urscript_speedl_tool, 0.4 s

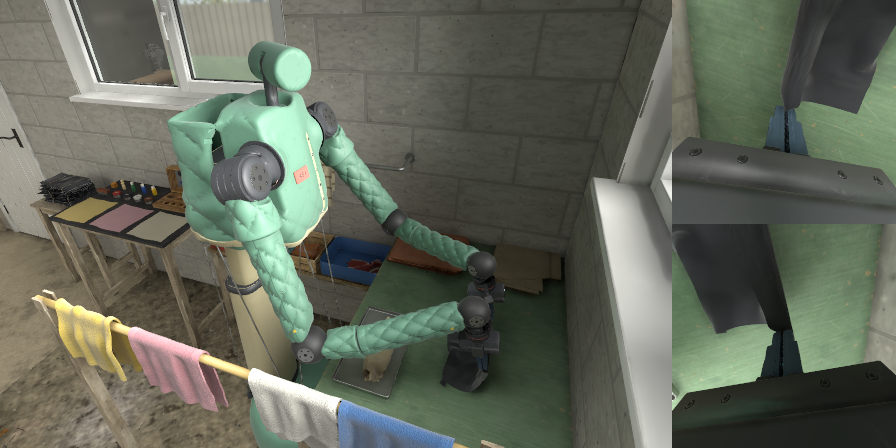R 384 1038 824, 22 97 -9, 90 -24 -36, 2. L 468 1038 1029, 23 97 -9, -90 24 37, 2. Base. Camera 1974, -3 53 85, 100 6 0

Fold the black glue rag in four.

speedl(in_tool([-0.001, 0.048, 0.050, 0.06, 0.00, 0.02]), a=5) # right
rq_move(248) # right
speedl(in_tool([-0.002, -0.048, 0.050, -0.06, 0.01, 0.00]), a=5) # left
rq_move(245) # left
set_base([0.000, 0.000, 0.000])
